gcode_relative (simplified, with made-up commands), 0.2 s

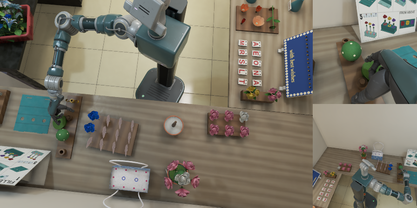R 585 -315 80, 14 48 -87, 95 -30 -1, 65, tips 15 -5 125, 19 101 125, 5 49 99, -10 40 66, -21 39 60. Base. Camera 495 241 1238, -19 -11 -97, -49 87 0

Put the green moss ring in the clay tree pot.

G91 G1 X0.0 Y0.0 Z0.0 A0.0 B0.0 C0.0 S96.0
M100 (thumb) -0.1 -3.0 -0.5
M100 (index) 2.8 1.4 0.0
M100 (middle) 1.7 28.5 10.1
